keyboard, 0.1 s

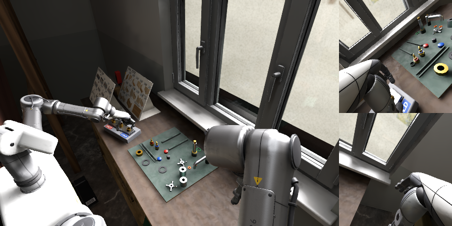R 194 466 308, 0 100 1, 96 0 27, 104, tips 9 -10 133, 25 112 135, 7 113 135, -11 113 131. L -317 806 994, 1 100 -2, -92 0 -40, 32, tips 14 -17 125, 16 -85 127, 7 -47 80, -11 -43 71. Base. Camera 1690, -3 57 82, 100 5 0

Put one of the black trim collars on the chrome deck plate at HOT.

L> d14 f4 s18 e4 thumb 0 -3 -3 index 0 2 -3
